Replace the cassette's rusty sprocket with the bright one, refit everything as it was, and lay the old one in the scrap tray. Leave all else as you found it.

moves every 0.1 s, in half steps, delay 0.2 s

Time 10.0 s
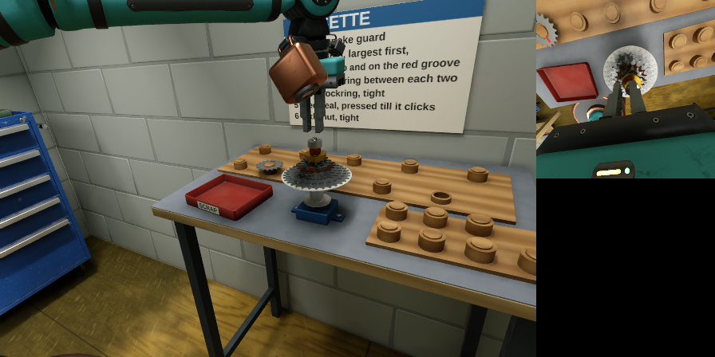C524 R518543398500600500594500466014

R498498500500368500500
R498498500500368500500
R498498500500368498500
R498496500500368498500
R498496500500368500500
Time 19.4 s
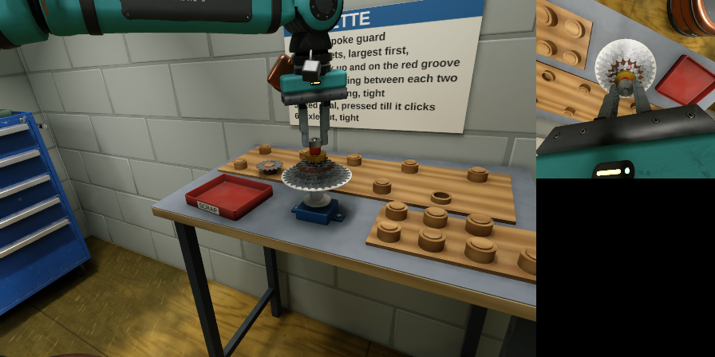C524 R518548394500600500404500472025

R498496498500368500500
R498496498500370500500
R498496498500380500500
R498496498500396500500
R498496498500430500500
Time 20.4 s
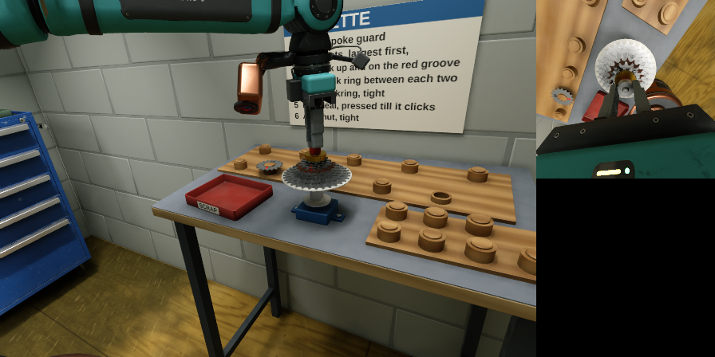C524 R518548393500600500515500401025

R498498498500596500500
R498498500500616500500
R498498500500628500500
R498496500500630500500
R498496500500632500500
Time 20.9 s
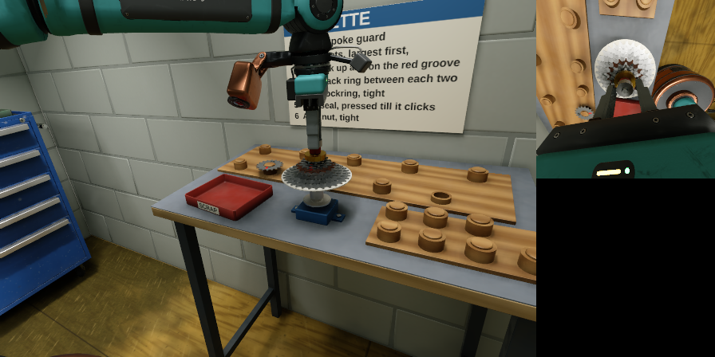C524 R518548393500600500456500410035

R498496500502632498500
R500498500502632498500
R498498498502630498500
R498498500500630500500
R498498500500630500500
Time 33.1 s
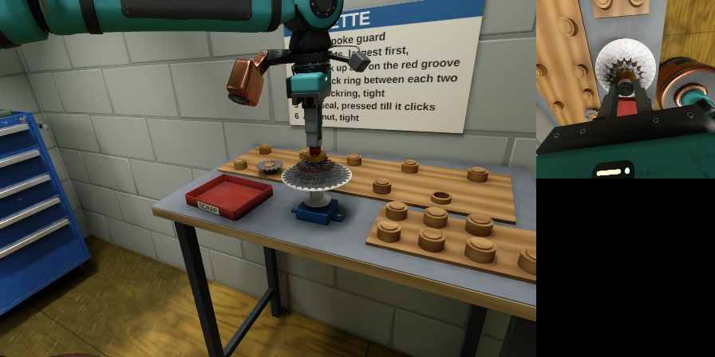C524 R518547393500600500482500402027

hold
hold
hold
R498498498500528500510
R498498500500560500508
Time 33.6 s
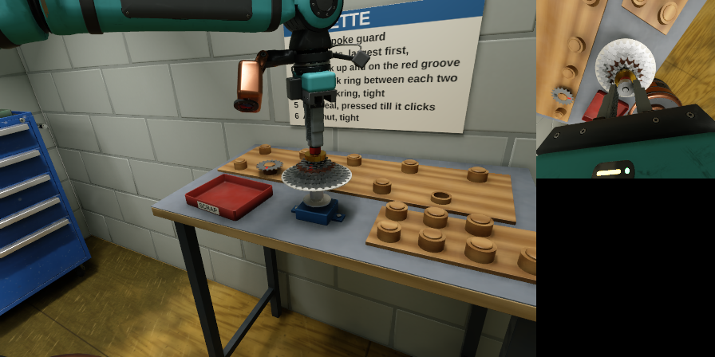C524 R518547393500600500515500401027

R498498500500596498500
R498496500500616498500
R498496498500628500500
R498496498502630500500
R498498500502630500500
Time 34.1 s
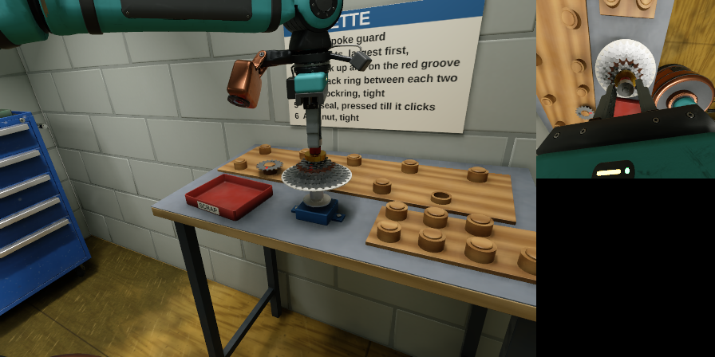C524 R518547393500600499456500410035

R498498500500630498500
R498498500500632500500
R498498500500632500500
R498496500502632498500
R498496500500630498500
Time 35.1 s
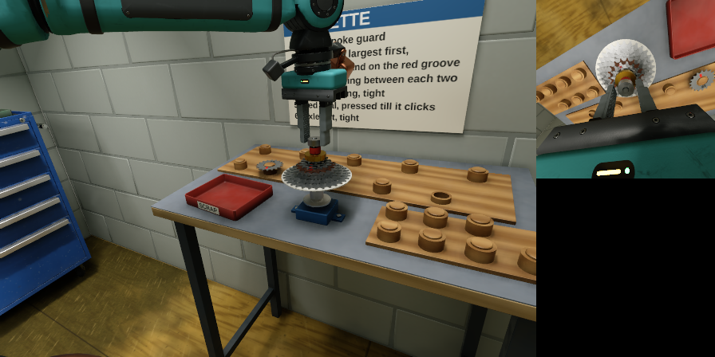C524 R518547393500600500443500582035

R498498500500630498500
R498498500500630500500
R498498500500632500500
R498498500500632500500
R498496500500630500500
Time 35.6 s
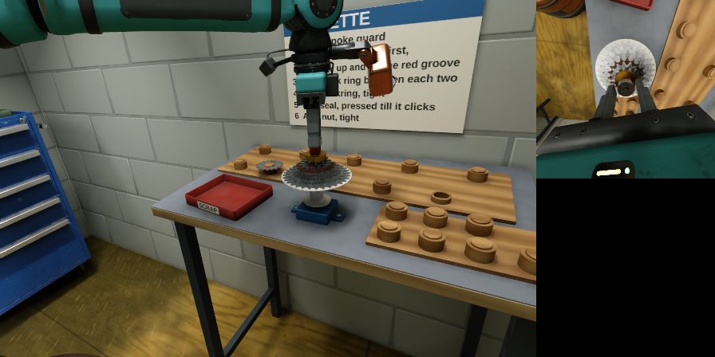C524 R518548393500600500541500591035

R498496500500630500500
R498498498498630500500
R498498498498632502500
R498498500500628502500
R498498500500612500500
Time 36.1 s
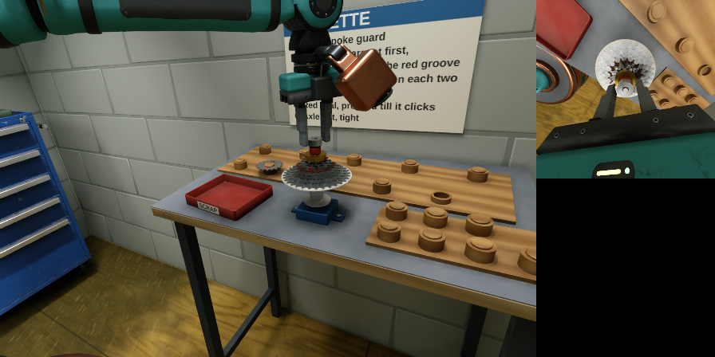C524 R518547393501600500599499510035

R498498500500592500500
R498496500500556500500
hold
hold
R498498498500500500500
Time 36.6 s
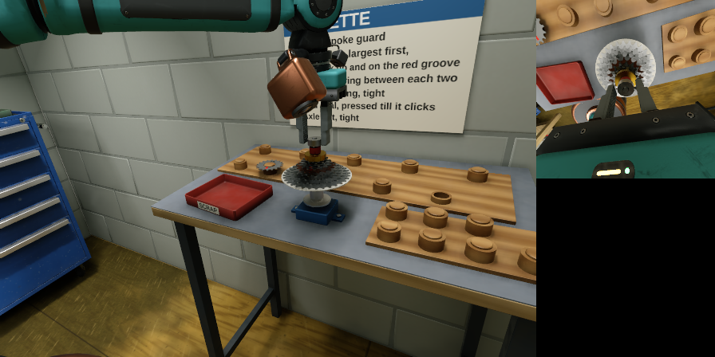C524 R518547393500600500581500441035

hold
hold
R498498500500470500480
R498498500500440500500
R498498500500404500500
R498498500500384500500
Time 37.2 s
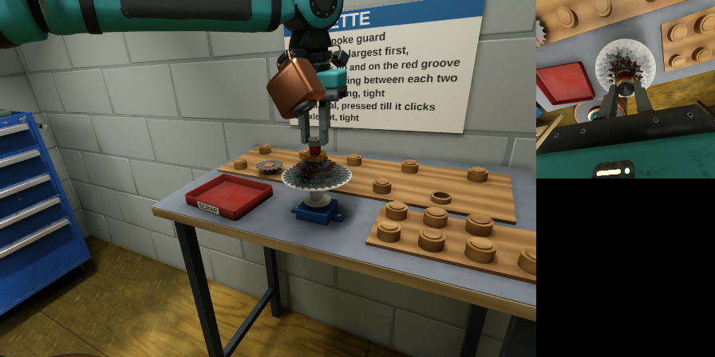C524 R518547393500600500589500454027

R498498500500372500500
R498498500500370500500
R498498500500370500500
R498498500500370500500
R498498500500370500500
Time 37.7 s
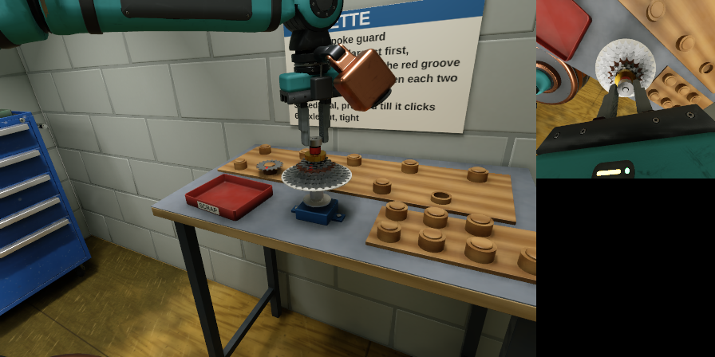C524 R518547393500600500588500547027

R498498500500370500500
R498498500500368500500
R498498500500368500500
R498498498500368500500
R498498498500370500500
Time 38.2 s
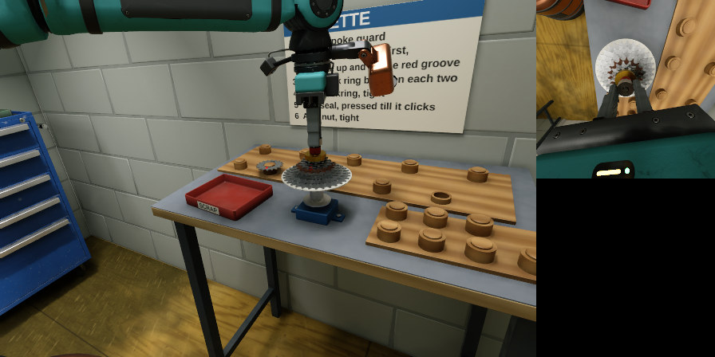C524 R518547393500600500504500600027

R498498498500370500500
R498498498500370500500
R498498498500370500500
R498498498500370500500
R498498498500368500500
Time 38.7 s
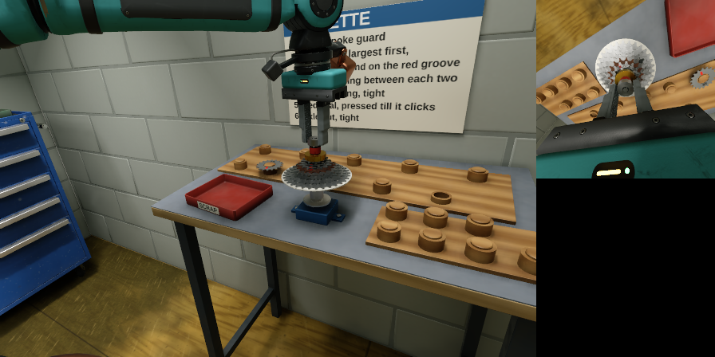C524 R518547394500600500416500554027

R498498498500368500500
R498498498500368500500
R498498498500370500500
R498498498500370500500
R498498498500370500500
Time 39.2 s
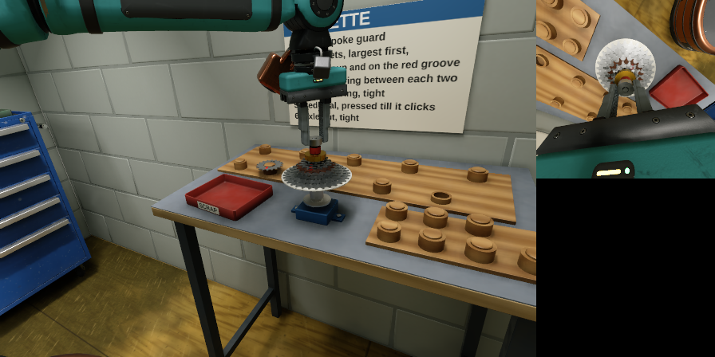C524 R518547394500600500411500455027

R498498498500370500500
R498498498500372498500
R498498498500386498500
R498498498500408498500
R498498498500444500500
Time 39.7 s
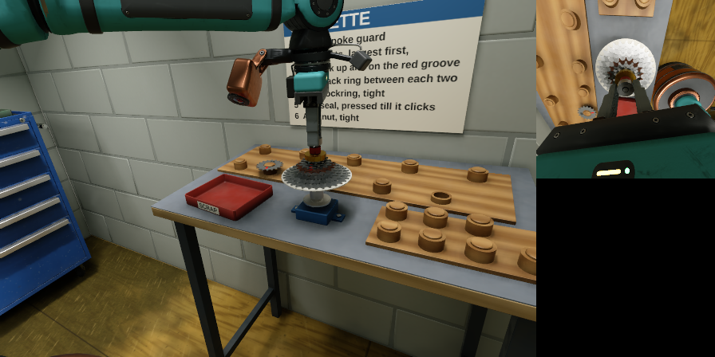C524 R518547393500600500490500400027

hold
hold
hold
R498498498500528500510
R498498498500560500508
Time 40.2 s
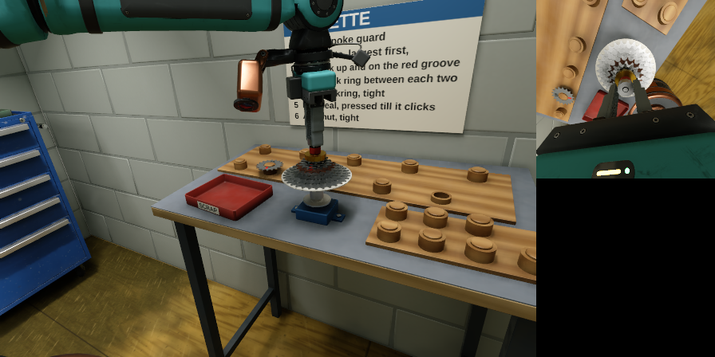C524 R518547393500600500515500401027

R498498498500598500500
R498496500500618500500
R498496500500630500500
R498498500500632500500
R498498500500632500500
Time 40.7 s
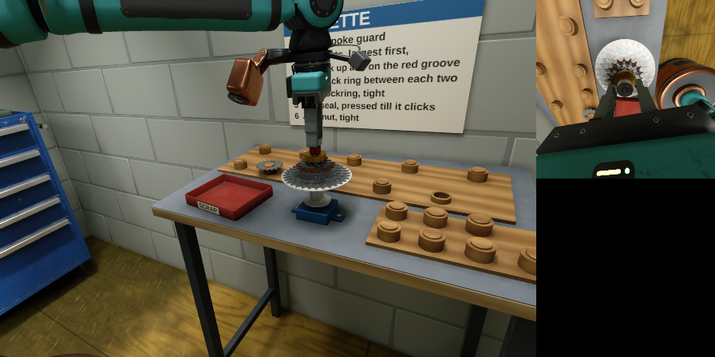C524 R518547393500600500446500416035

R498498500500632500500
R498496500500632498500
R498498500500632498500
R498498500500632498500
R498498498502632498500
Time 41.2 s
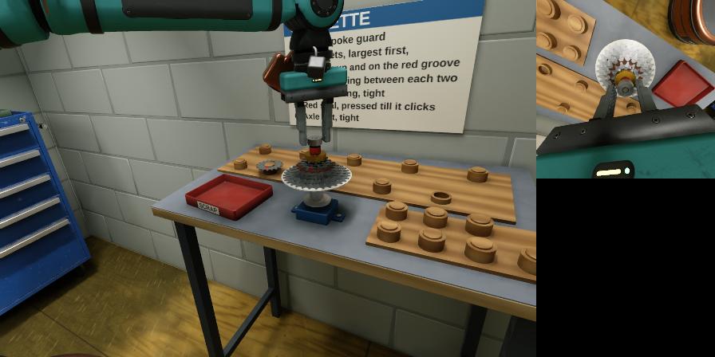C524 R518547393500600499400500505035

R498496498500632498500
R498496498500632500500
R498498500500630500500
R500498500500630498500
R498498500500632498500
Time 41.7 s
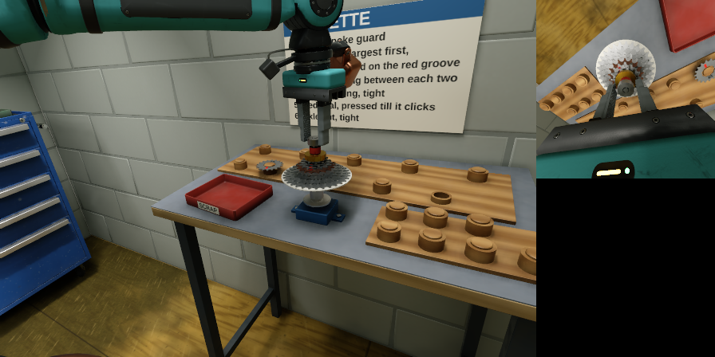C524 R518547393499600500454500589035

R498496500500632498500
R498498500500632500500
R498498500500632500500
R498498500500632500500
R498498500500630500500
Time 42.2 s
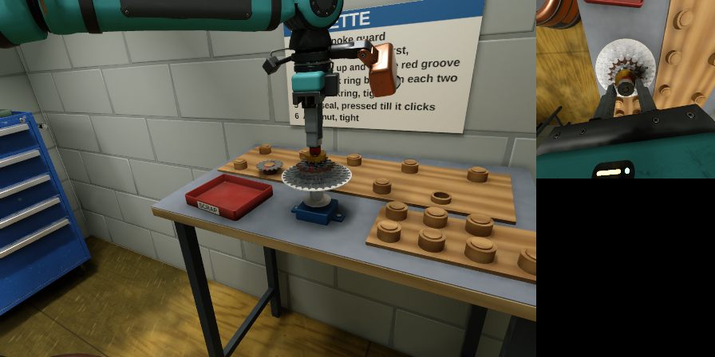C524 R518547393500600500554500584035

R498496500500614500500
R498498500498592500500
R498498500498556500500
R498498500
hold
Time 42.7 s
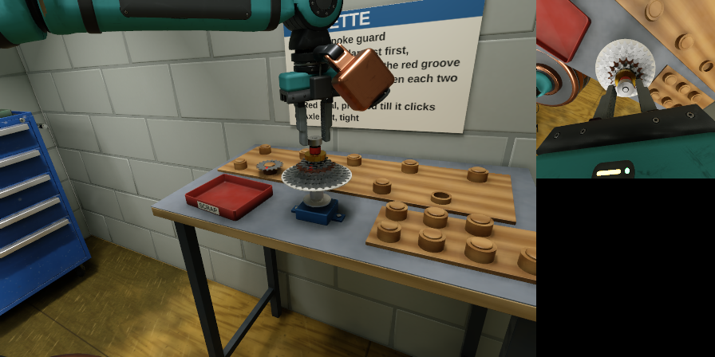C524 R518547393500600500598500518035

hold
R498498498500472500480
R498498498500444500500
R498496498500410500500
R498496500500390500500
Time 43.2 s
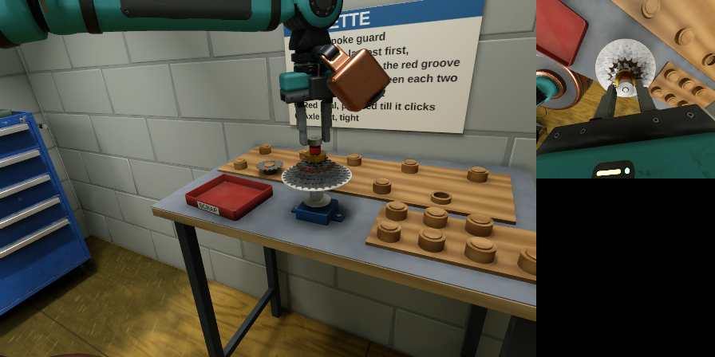C524 R518547393500600500596500530027

R498496500500378500500
R498496500500376500500
R498496500500376500500
R498496500500376500500
R498496498500376500500
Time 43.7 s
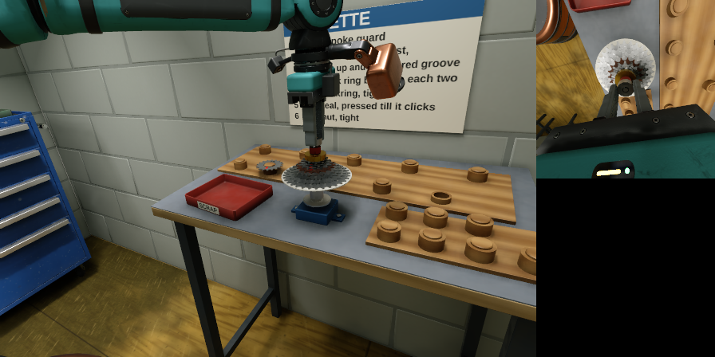C524 R518547393500600500534500594026

R498496498500376502500
R498496498500376502500
R498496498500376500500
R498496498500376500500
R498496498500376500500
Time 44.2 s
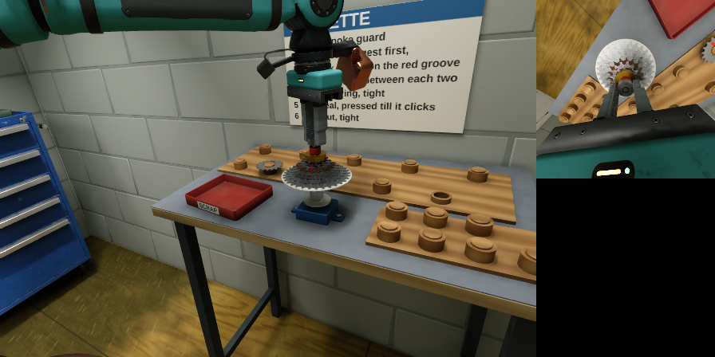C524 R518547393500600500440500580026

R498496498500376500500
R498496498500376500500
R498496498500376500500
R498496498498378500500
R498496498498392500500
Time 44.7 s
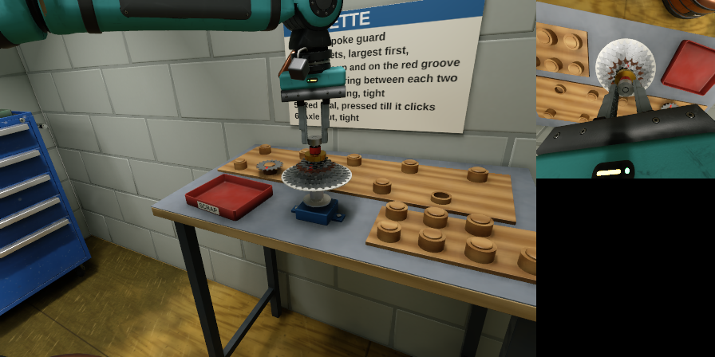C524 R518547394500600500400500495026

R498494498498412500500
R498492498500448500500
R498492500500476500500
hold
hold
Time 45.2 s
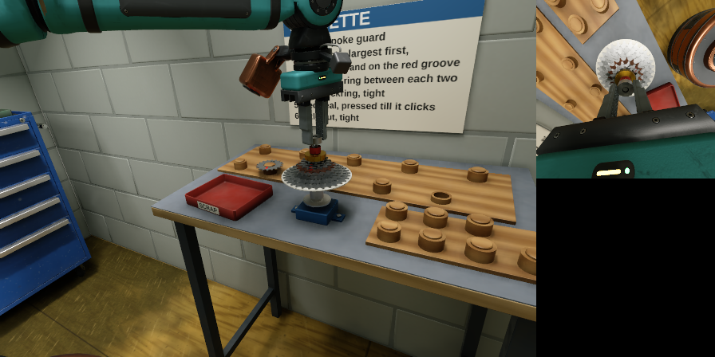C524 R518546393500600500421500439026

hold
R498482498
R500466498500504500500
R507450490500520500500
R515450481500540500500
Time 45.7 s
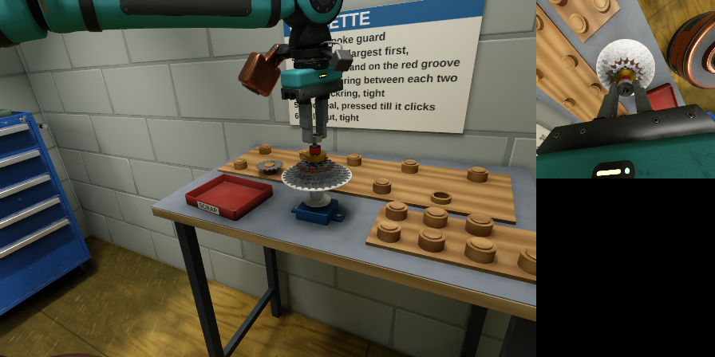C524 R518544393500600500421500439026

R535478462500562500500
R554518446500576500500
R571566429500584500500
R580594423500586500500
R578608421500586498500
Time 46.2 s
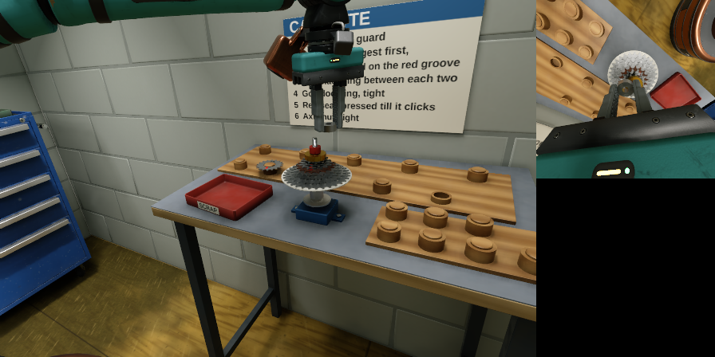C524 R527543385500600500402500482026

R571614427500586498500
R558608438498588498500
R546598451498586500500
R532580466498576498500
R519564479500560498500
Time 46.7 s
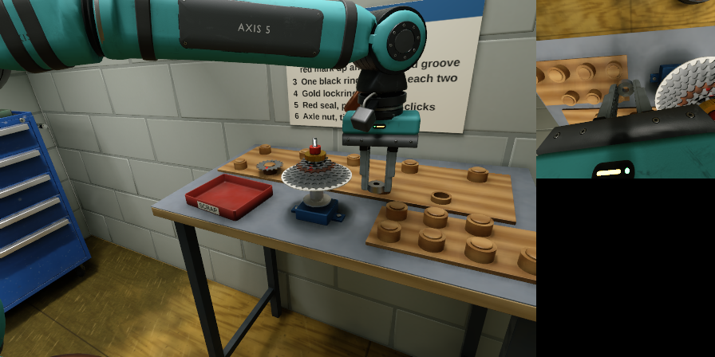C524 R543568369499600500413499550026

R509542491500536498500
R502526496
hold
hold
R498498502
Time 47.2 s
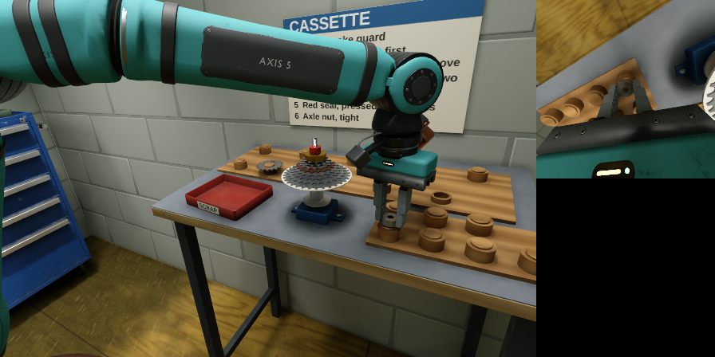C524 R546578366500600500430500572026

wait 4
R498496502
hold
hold
R498496500500500500510
R498496500500500500507
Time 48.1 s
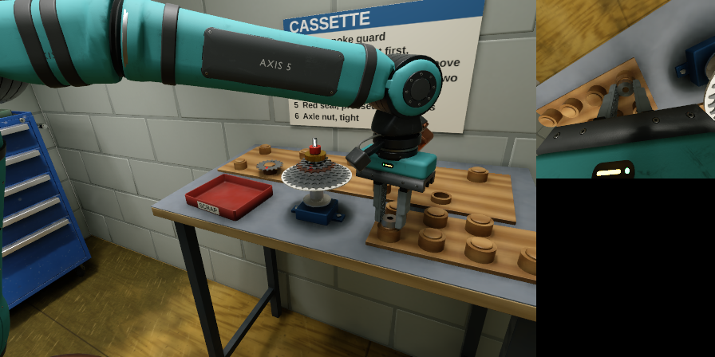C524 R546578366500600500430500572026

hold
hold
R496490500
R496478500
R494454504
R487424511
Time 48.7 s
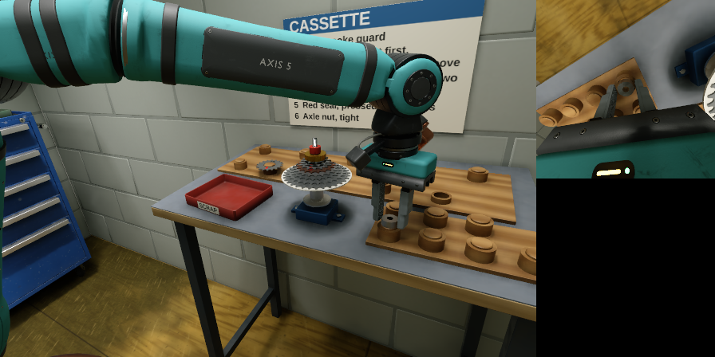C524 R545577366500600500430500572033

R474398526
R455382541
R440376558
R427374569
R420386577
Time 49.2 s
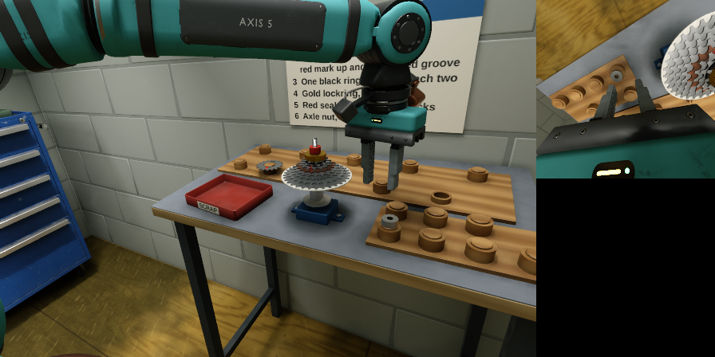C524 R539556373500600500430500572033

R418412577
R425442571
R436472560
R451500545
R466524530
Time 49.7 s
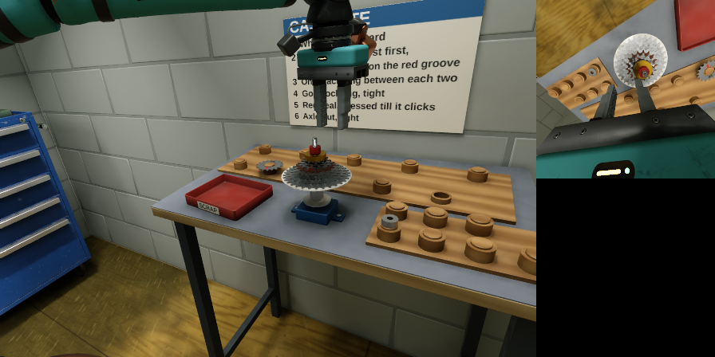C524 R522537389500600500430500572033

R481548517
R491562507
R496562502
R498546498
R498526498
